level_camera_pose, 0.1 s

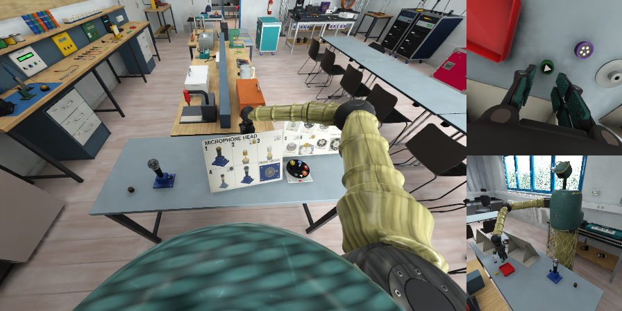R 91 749 710, 3 99 -13, 97 0 23, 40. Base. Head -10 50. Camera 1657, 0 77 64, 100 0 0
R523687428503599487597500523040 B500500500 E500500

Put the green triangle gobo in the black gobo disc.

R523691428503599487597500523040
